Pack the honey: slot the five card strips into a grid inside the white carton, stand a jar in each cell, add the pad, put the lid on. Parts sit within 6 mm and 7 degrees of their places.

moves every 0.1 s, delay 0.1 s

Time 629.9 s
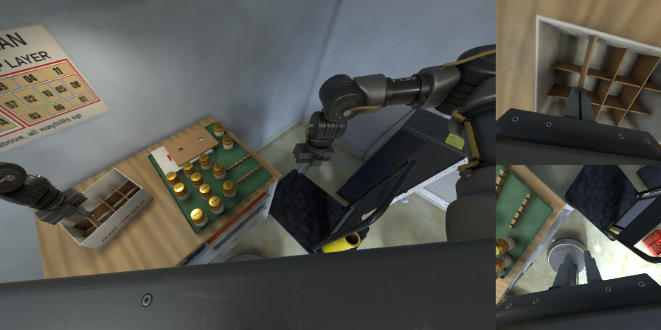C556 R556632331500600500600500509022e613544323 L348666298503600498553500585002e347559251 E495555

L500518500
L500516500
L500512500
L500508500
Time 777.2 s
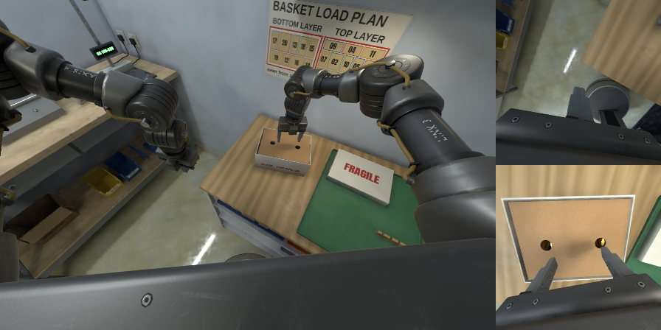C556 R553646383507599509600493500076e580552333 L450627329487598517594518470000e405528313 E495555

R506480485507475490460 L529488518509524510500e550479506
R506480486508475490460 L529488518509524510500e550477502
R506481486508475491460 L529487517509524510500e545483500
R506481485507475491460 L530488516508524509500
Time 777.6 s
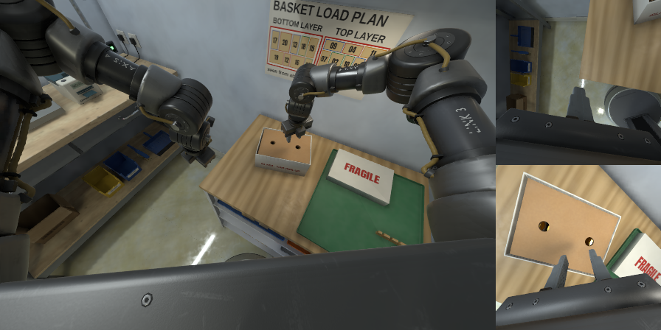C556 R556636376516595527589475538026e590539331 L464621338482591537570538440000e431518317 E495555

R505480485507475491500 L531488517509524510500
R505480486507475491500 L530488517509524510500
R505480486507475491500 L531487517509524510500
R505480486507476490500 L531487517508524509500
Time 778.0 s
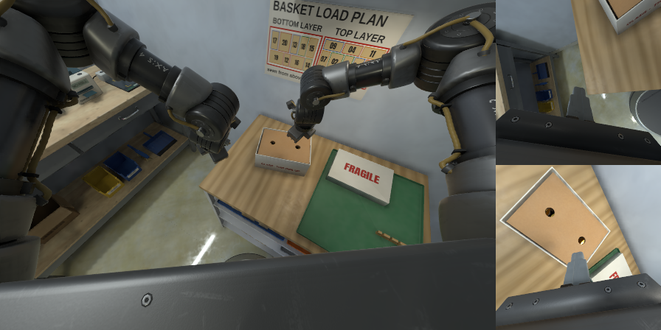C556 R559628370515589543565458564000e597531327 L477615346485583554538555426000e445516316 E495555

R504481485508476490500e513481491 L529488516508522509500
R503481485508475491500e516485490 L525490514507520508500
R503480485507475491500e524495489 L519493510506515506500
R504480486507475491500e528500488 L513495506504510503500
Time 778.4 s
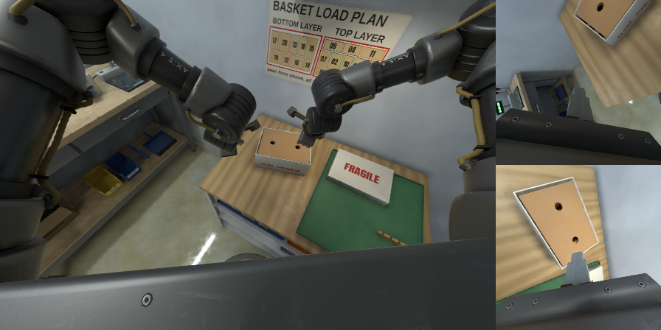C556 R560620364509582556535445575000e601526325 L487611351493576564511565425000e451515315 E495555

R504482487507477491500e528498487 L507497503502505501500
R503483487507478492500
R501487489505483494500
R500491493503489496500
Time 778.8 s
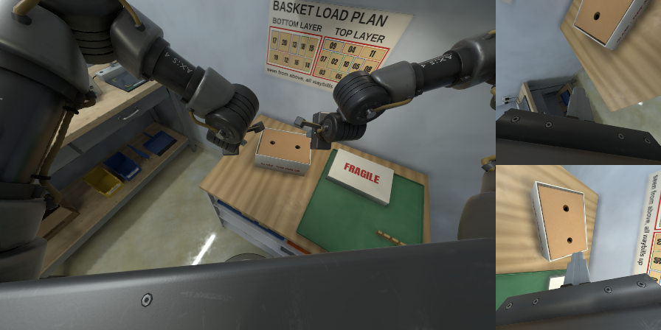C556 R561612358497575566499434575000e615525318 L490610352496574567505567426000e452515315 E495555

R500495497
hold
R500500500500500500500
hold
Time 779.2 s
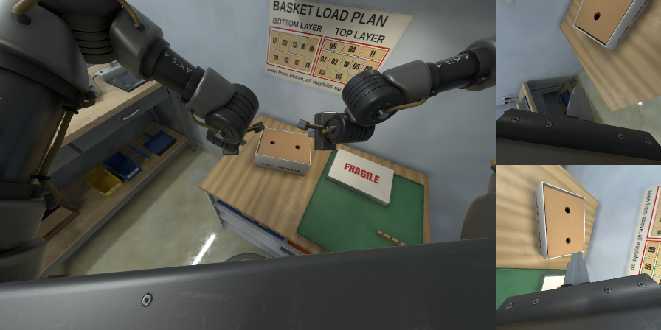C556 R562611357495574567495433574000e617525316 L490610352496574567505567426000e452515315 E495555

hold
R500500500
R500502500 L500502499
R500507500e499506500 L500507500e502505499
R500513500e499513500 L500513500e501512499
R500519500e500519500 L500519500e500519500
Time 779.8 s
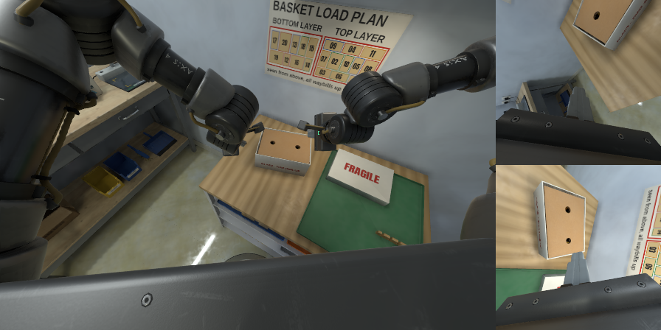C556 R562611357495574567495433574000e617526317 L490611352495574567505567426000e452516315 E495555

R500524500e500524501 L500524500e501524501
R500527500e500526502 L500527500e502526501
R500523500e500523501 L500523500e501523501
R500519500e500519500 L499519500e500519500
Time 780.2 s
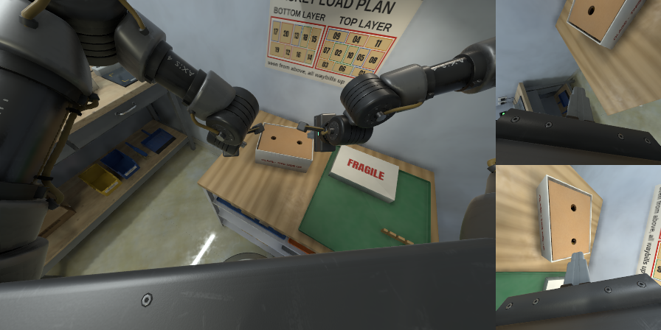C556 R562613357495574567495433574000e617528317 L490612352496574567505567426000e453517315 E495555

R500518500e500519500 L499519499e500519500
R500519499e500520500 L500520499e500520500
R500519500e500520500 L500519500e500520500
R500519500e500519500 L500519500e500519500
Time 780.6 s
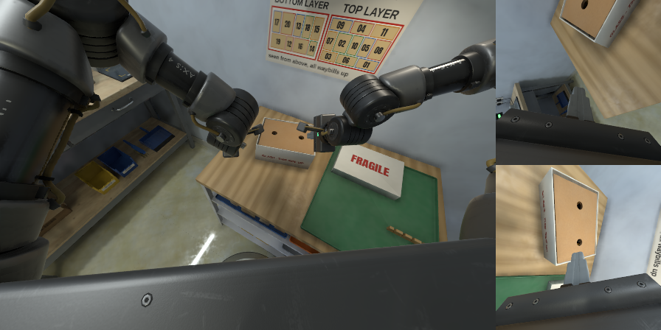C556 R562613357495574567495433574000e617527317 L490613352496574567505567426000e453516315 E495555

R500519500e499519500 L500519500e500519500
R499518500e499519500 L500518500e500519499
R499520500e500521500 L500520500e500520500
R500519500e500520500 L500519499e500520500
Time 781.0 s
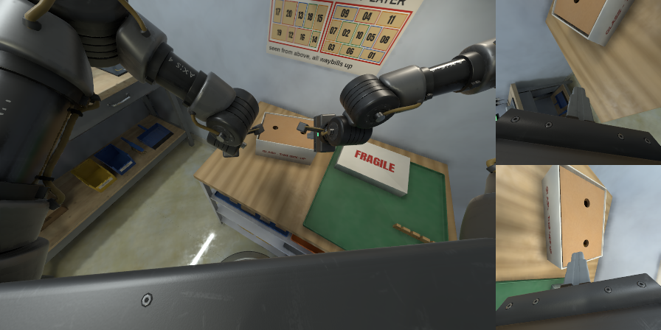C556 R562612357495574567495433574000e617527317 L490612352496574567505567426000e453516315 E495555

R500514500e500514498 L500514500e499515498
R500507499e500508498 L499507500e499508497
Le499503499
hold
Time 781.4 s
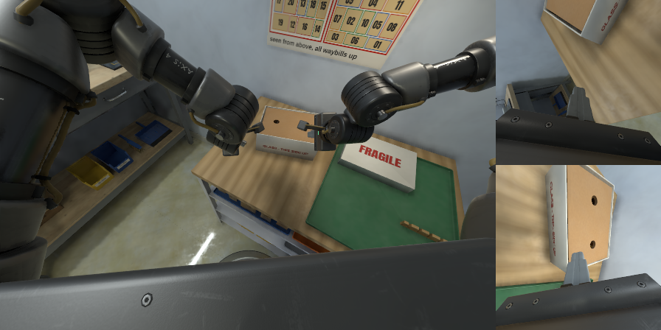C556 R562610357495574567495433574000e617525316 L490610352495574567505567426000e452514314 E495555

hold
hold
hold
B500500496
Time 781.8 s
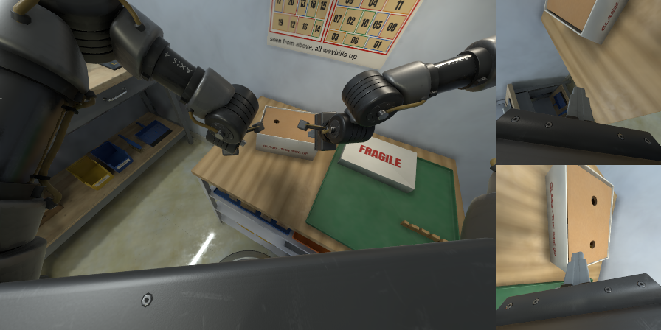C556 R562611357495574567495433574000e617525316 L490611352495574567505567426000e452515314 E495555

B500500486
B500500472
R502500500 L502500500 B500500459
L503500500 B500500447
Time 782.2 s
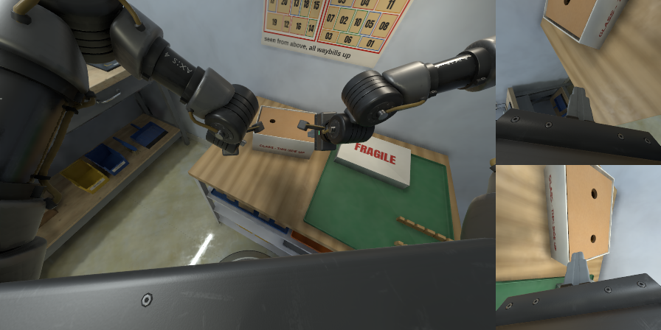C556 R562611357496574567495433574000e619525314 L490611352496574567505567426000e455515315 E495555

R502500499 B500500439
L501500499 B500500433
R500500499 B500500427
B500500424
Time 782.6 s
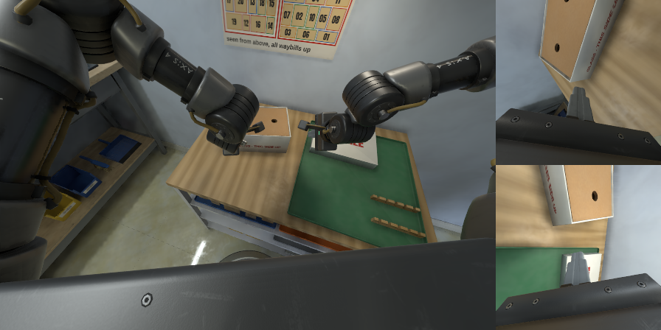C556 R562611357495574567495433574000e617525316 L490611352496574567505567426000e452515314 E495555

R501500499 L501499500 B500500424
B500500427
B500500432
L499500499 B500500441
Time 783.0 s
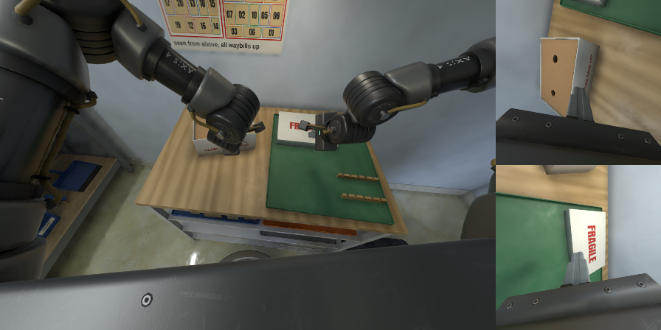C556 R562611357495574567495433574000e620526313 L490611352495574567505567426000e455515316 E495555

B500500450
R498500501 B500500461
B500500473
L498500500 B500500486
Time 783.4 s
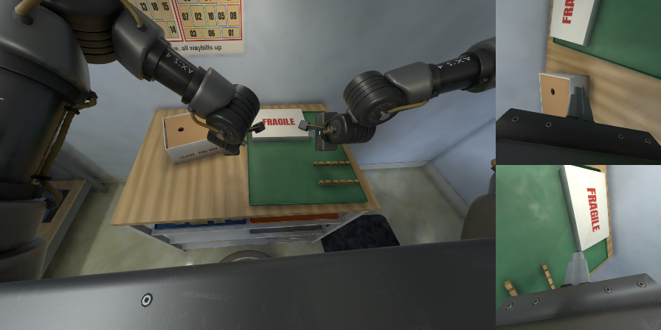C556 R562611357495574567495433574000e618526315 L490611352495574567505567426000e453515315 E495555

R497500500 L497500500
hold
hold
hold
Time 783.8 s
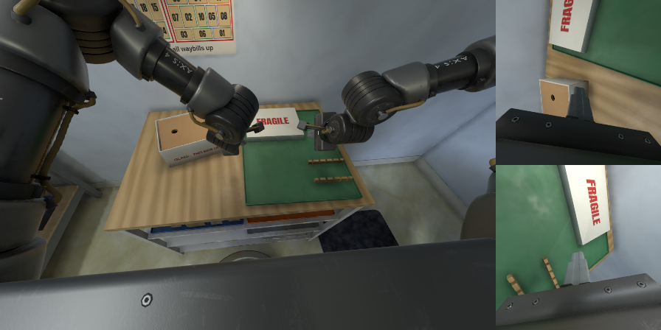C556 R561611357495574567495433574000e617526317 L490611352495574567505567426000e452515315 E495555

hold
R501500507 L501500507
R502500517 L501500516
R503500529 L501500529
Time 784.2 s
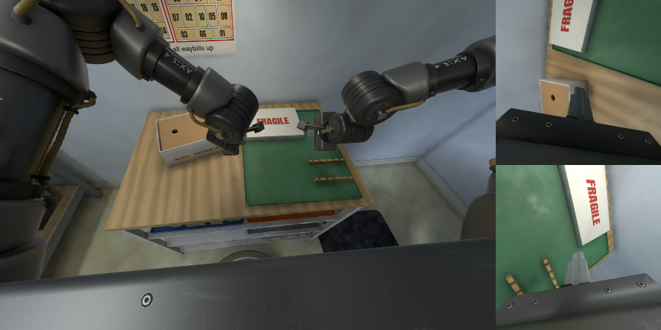C556 R562611360495574567495433574000e618527316 L490611355495574567505567426000e451516315 E495555

R505500539 L502500539
R506500547500499500500 L504500545
R507499550e502508501 L504500548500499500500
R507499551e496505504 L503500550
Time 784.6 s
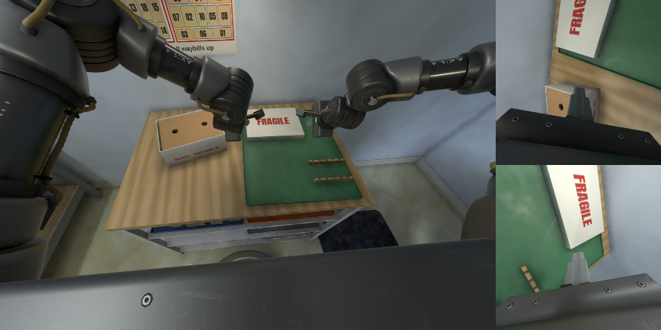C556 R563611374495575566495433574000e621531316 L491611369495574567505567426000e448519317 E495555

R506498551 L504499551
R506499552 L504499552e506523506
R506501551501499500500 L504501551e509527506
R506507547 L504508546501500500500e513534506
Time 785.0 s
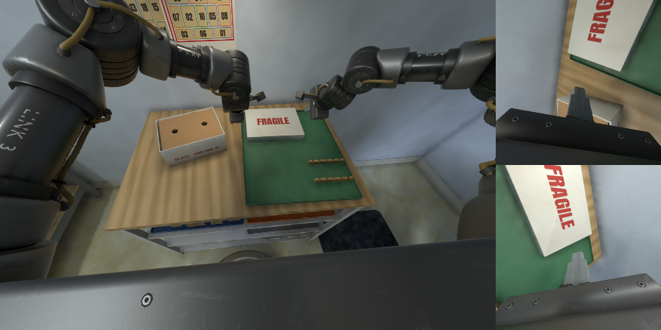C556 R567611399495575566494434574000e616535320 L493610393494575566506567426000e452530320 E495555

R505515540 L503516538e516537505
R503524528 L503526526e513539503
R502530517 L501530516e511536503
R501526508 L501526507e506526501
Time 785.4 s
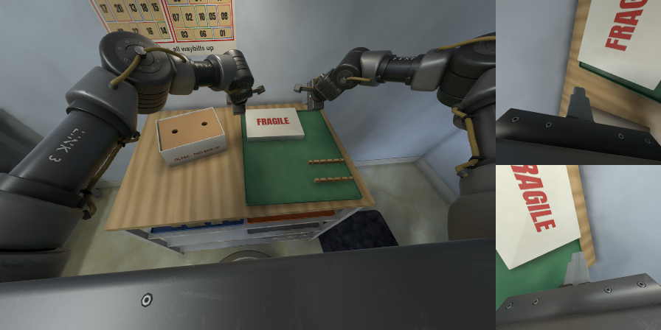C556 R568617413495575566494433574000e610540324 L494617407494574567506567426000e457542321 E495555

R499519502 L501518502
R499510499 L501510499
R500503499
hold
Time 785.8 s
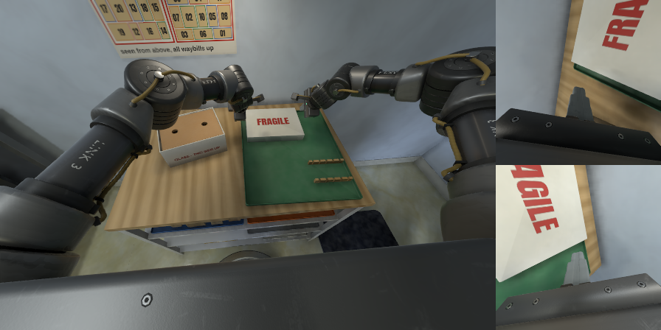C556 R569626415495574567494433574000e608546325 L494626409494574567506567426000e458551321 E495555

hold
hold
R503507499 L503507500
R506516498 L506516500e505519499
R509523497500501500500 L509524500499501500500
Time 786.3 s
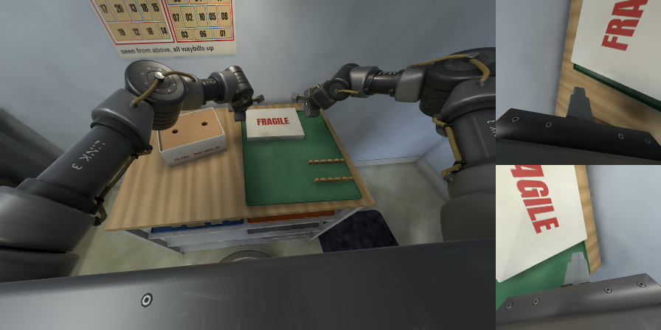C556 R570628415495574567494433574000e609548326 L495628409494574567506567426000e460554321 E495555

R509526497 L508527501
R506526497500501500500 L506525501500501500500
R503523498 L504523500e504523496
R499521499 L501521500e503522496
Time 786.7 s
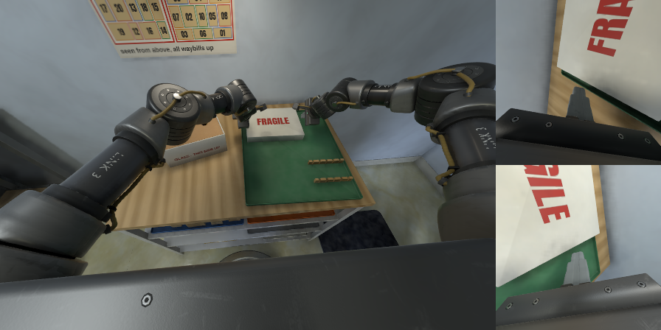C556 R572637414495574567495433574000e609553325 L497637409495575566505566425000e464562319 E495555

R498520500 L500520500e507519495
R497512500 L503513500e509511494
R495507498 L507508499
R493502500 L509505499
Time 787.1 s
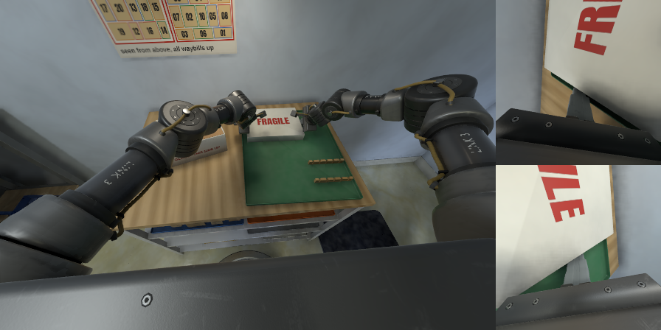C556 R572645414496574567495433574000e607559326 L498645410495574567505567426000e468570318 E495555

R492502501 L510505499
R493502500499500501500 L510505499
hold
L510505499
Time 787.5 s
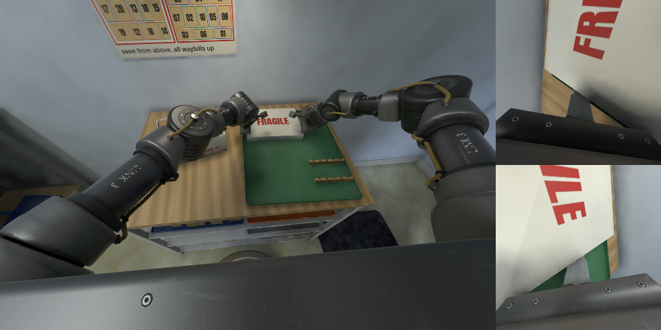C556 R571645414496574567495433574000e606559327 L499645410493574567505567426000e471571317 E495555

hold
hold
R494497501 L509500499
R494491501 L509494499
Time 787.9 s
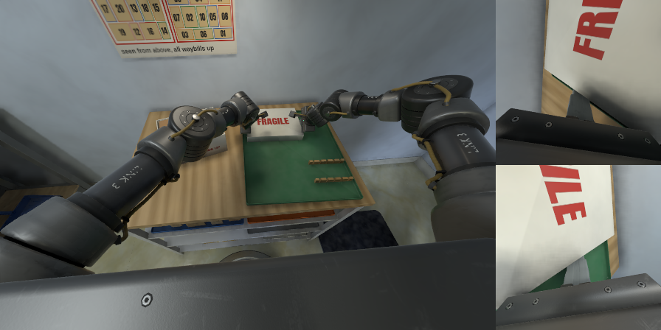C556 R571645414496574567495433574000e606559327 L499645410493574567505567426000e471571317 E495555

R494481501 L509484499
R492473499 L506474498
R491466499 L505467497
R491463499 L506463498
